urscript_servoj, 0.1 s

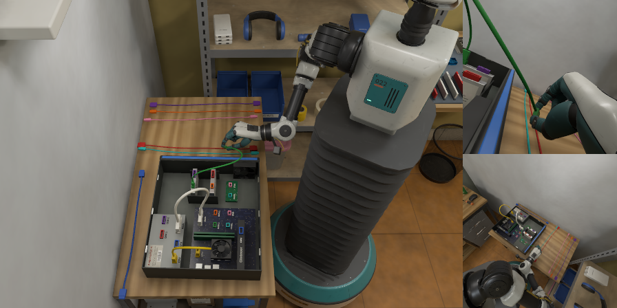R joints -52 18 102 -83 -66 141, 149 -438 80, 43 -55 -72, 22 -71 67, 2, tips 15 35 124, 16 59 125, 7 45 63, -10 42 56, -22 42 51. Torso joints 445. Base. Camera 895 15 1215, -51 -30 -81, -50 87 0
servoj([-0.9050, 0.3151, 1.7802, -1.4552, -1.1438, 2.4558])
rq_move(249)
set_thumb([0.015, 0.035, 0.124])
set_index([0.016, 0.059, 0.125])
set_middle([0.007, 0.045, 0.063])
set_ring([-0.010, 0.042, 0.056])
set_little([-0.022, 0.042, 0.051])
set_torso([0.445])
set_base([0.000, 0.000, 0.0000])

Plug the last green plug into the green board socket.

servoj([-0.8735, 0.4022, 1.8185, -1.3976, -1.2057, 2.5275])
rq_move(254)
set_thumb([0.018, 0.052, 0.118])
set_index([0.019, 0.042, 0.118])
set_ring([-0.011, 0.043, 0.056])
set_little([-0.021, 0.042, 0.051])
